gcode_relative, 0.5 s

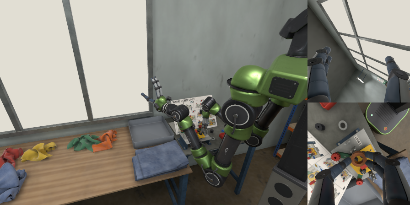R 476 -134 169, -3 2 -100, -67 74 3, 31, tips 0 -26 145, 12 22 146, -12 22 147. L 561 326 571, 77 16 62, 60 13 -79, 126, tips 0 75 145, 12 -74 147, -12 -74 147. Base. Camera -169 814 924, 72 -52 -45, -59 -81 -1

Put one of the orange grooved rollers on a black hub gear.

T1 G91 G1 X19.1 Y55.1 Z-31.2 A0.2 B-0.2 C1.8 S15.8
T2 G91 G1 X0.1 Y0.4 Z-0.2
